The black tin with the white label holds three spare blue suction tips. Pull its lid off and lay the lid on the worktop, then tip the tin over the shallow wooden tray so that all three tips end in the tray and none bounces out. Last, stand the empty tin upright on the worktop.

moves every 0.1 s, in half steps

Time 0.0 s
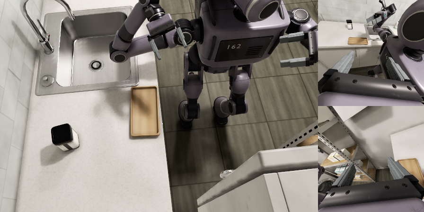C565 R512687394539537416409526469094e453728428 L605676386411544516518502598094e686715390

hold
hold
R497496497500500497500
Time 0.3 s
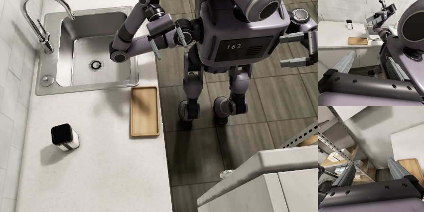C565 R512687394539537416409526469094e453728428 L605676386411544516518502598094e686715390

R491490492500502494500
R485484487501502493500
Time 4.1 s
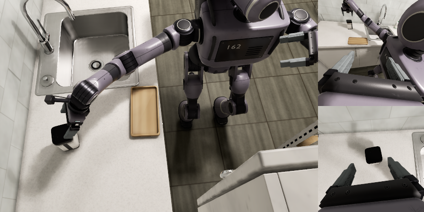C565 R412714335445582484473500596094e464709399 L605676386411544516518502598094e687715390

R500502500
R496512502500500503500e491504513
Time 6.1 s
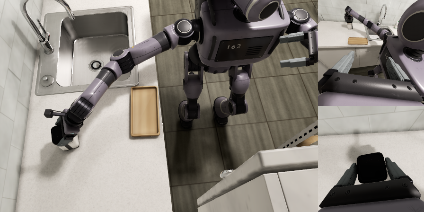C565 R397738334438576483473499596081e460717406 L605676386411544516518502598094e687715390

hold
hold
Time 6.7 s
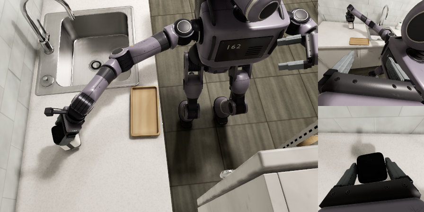C565 R402731332440577476462499593081e459716407 L603678384411543513515502599094e686716390

R583436470501460499500 L474522466499488507500
R605450458501456499500 L468526455499486507500
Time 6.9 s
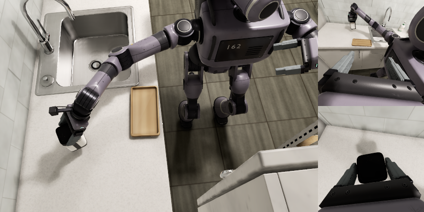C565 R411725329445577468449499586081e459714408 L600681380409540509511503599094e686718389

R618464450501454499500 L463532448499484507500
R625472448500454500500 L457536443499482510500
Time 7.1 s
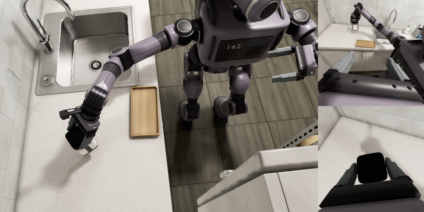C565 R424721323451578460435498576081e459714407 L596684374408538503505503600094e685721389

R628474451501456499500 L456538441498480511500
R628474454501456499500 L456536441499480510500
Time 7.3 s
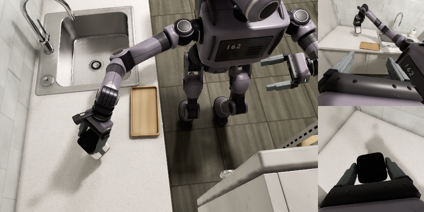C565 R437719318458578453424498565081e460715405 L591688367406534496498504600094e683725389

R628474460501456499500 L456536439499480510500
R629476468501454499500 L456536439499480510500
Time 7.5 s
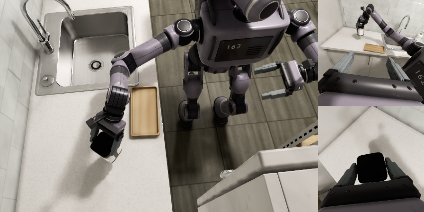C565 R451716313467578448414498552081e462714401 L586692361405531490490504599094e681728389

R633476475501454499500 L457538440498480511500
R635474482500454500500 L457538440498480511500
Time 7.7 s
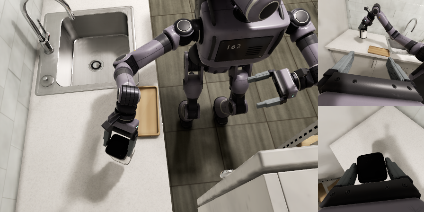C565 R465714311476579443407498536081e465714398 L581696354405527483483504598094e679731388

R634474486501456501500 L456536441499480510500
R633476490503456500500 L457536440499480510500
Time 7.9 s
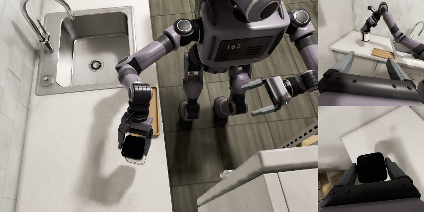C565 R479711309486579441402498521081e467714394 L576700348406524476476503597094e676734388

R634476495501456499500 L457536440499480510500e464530498
R636476499501454499500 L457536440498480509500e459530498
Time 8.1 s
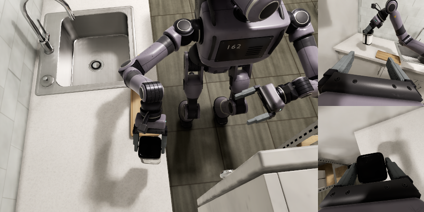C565 R494709308496580439400498504081e471713390 L572704341407520469469503595094e672737388

R635476503501454499500 L456536441498480509500
R633476505501456499500 L459536441499480510500
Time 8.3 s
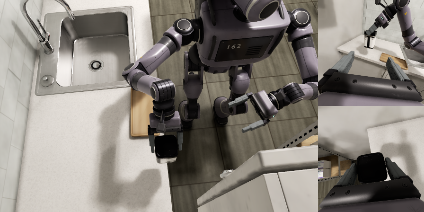C565 R508707309507580440401499487081e475712386 L567708335409517462462502593094e668740387

R633476507501456499500 L463534445499482510500
R631478510501456499500 L468528452498484509500
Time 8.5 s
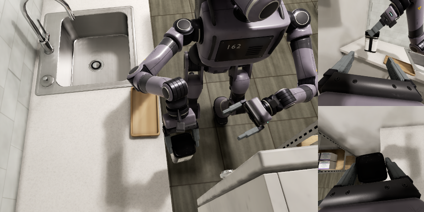C565 R522704309517580443404500471081e481711382 L563712329411514457456501590094e663742387

R619480511501460499500 L473522462499486507500
R601482510501468499500 L479518470500490506500
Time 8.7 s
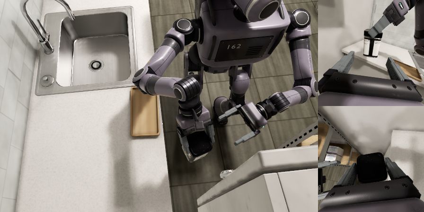C565 R534703310525581446409500458081e486709378 L561714325413511453452500588094e660744387

R571486508500478500500 L486512479500494503500
R543490506500486500500 L492508488499496501500
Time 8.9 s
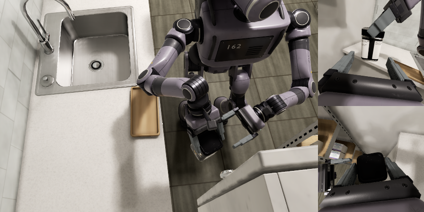C565 R541701311528581448412500452081e491708376 L559715323413511451451500587094e657744387

R519494503500492500500
hold
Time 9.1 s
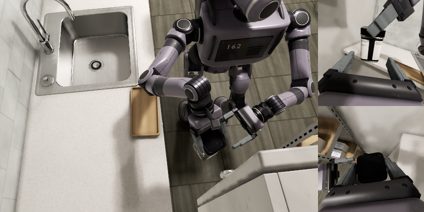C565 R543701311530581449413500450081e492707375 L559715323414510450450500587094e657745388

hold
hold
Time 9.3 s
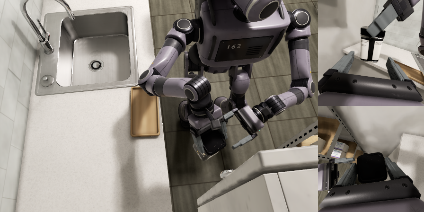C565 R543701311530581449413500450081e492707375 L559715323414510450450500587094e657745388

hold
L491502495503498500500
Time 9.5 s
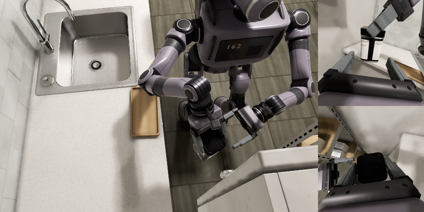C565 R543701311530581449413500450081e492707375 L559715323414511450450500587094e657745388

L481506488506496503500
L462514479507496504500
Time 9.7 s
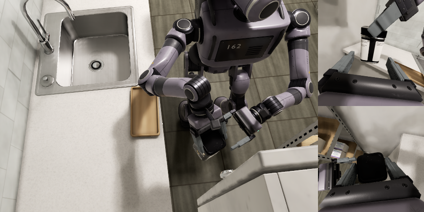C565 R543701311530581449413500450081e492707375 L556716321415511449449497586094e655744387

L449522470509496502500
L445524469
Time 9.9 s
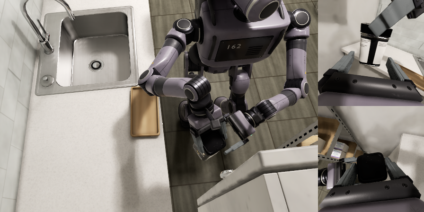C565 R543701311530581449413500450081e492707375 L550719318415512449448494585094e649744387

L449522470
L459518474
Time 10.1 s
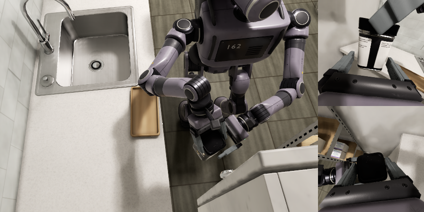C565 R543701311530581449413500450081e492707375 L545721315415512449448494585094e644742386

L465514479
L472510483
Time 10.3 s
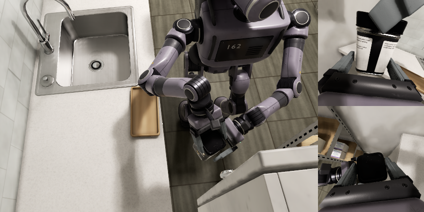C565 R543701311530581449413500450081e492707375 L542723313415512449448494585094e640740386

L478506486500500500460
L487502491500500500460
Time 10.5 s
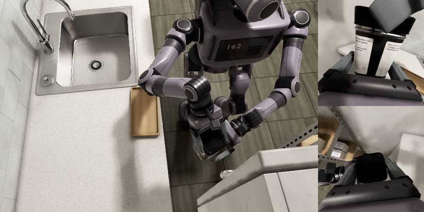C565 R543701311530581449413500450081e492707375 L540723311415512449448494585094e637739386

L494500497500500500460
L500500500500500500460
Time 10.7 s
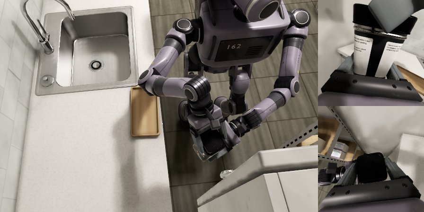C565 R543701311530581449413500450081e492707375 L539723311415512449448494585078e636738386

L501500499500500500490
L501500499500498500490
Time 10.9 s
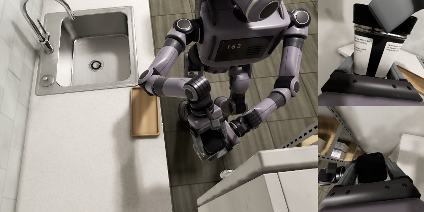C565 R543701311530581449413500450081e492707375 L539723311415512449448494585078e636738386

L500498500500498500490
hold
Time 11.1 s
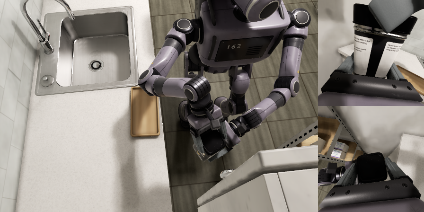C565 R543701311530581449414500450081e492707375 L539723311415512448447494585078e636738386

hold
hold
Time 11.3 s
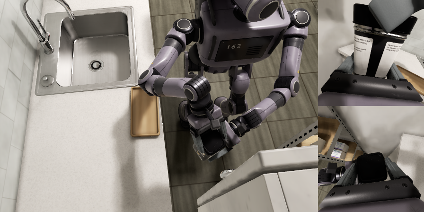C565 R543701311530581449414500450081e492707375 L539723311415512448447494585078e636738386

hold
R500490500
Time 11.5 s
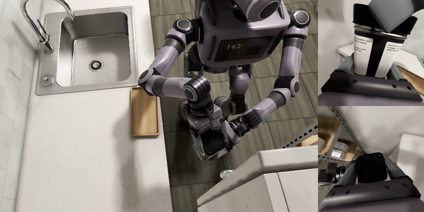C565 R543701311530581449414500450081e492707375 L539723311415512448447494585078e636738386

R500480500
R500470500
